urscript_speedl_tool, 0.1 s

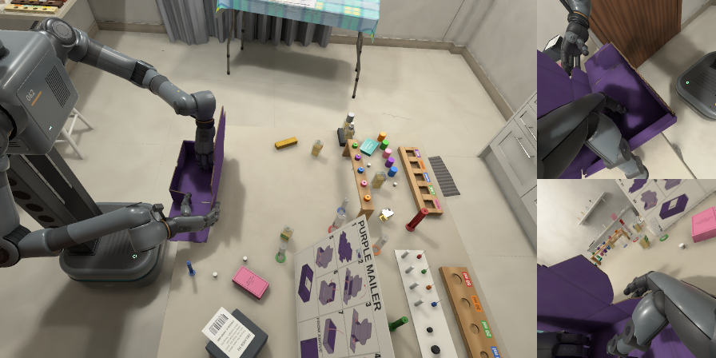R -165 869 549, 15 26 95, 93 29 -23, 80, tips 17 -2 123, 28 95 125, 6 95 125, -17 96 121. L -191 905 795, 2 94 33, 1 -33 94, 94, tips 17 9 123, 29 -102 125, 6 -102 125, -18 -102 121. Base. Camera 941, 5 80 60, 100 -6 0

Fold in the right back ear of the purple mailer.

speedl(in_tool([-0.032, -0.130, 0.017, 0.58, -0.19, -0.17]), a=5) # right
rq_move(42) # right
set_thumb([0.000, 0.000, 0.000]) # right
set_index([0.000, 0.000, 0.000]) # right
set_middle([0.000, 0.000, 0.000]) # right
set_ring([0.000, 0.000, 0.000]) # right
speedl(in_tool([0.000, 0.000, 0.000, 0.00, 0.00, 0.00]), a=5) # left
rq_move(0) # left
set_thumb([0.000, 0.000, 0.000]) # left
set_index([0.000, 0.000, 0.000]) # left
set_middle([0.000, 0.000, 0.000]) # left
set_ring([0.000, 0.000, 0.000]) # left
set_base([0.000, 0.000, 0.00])
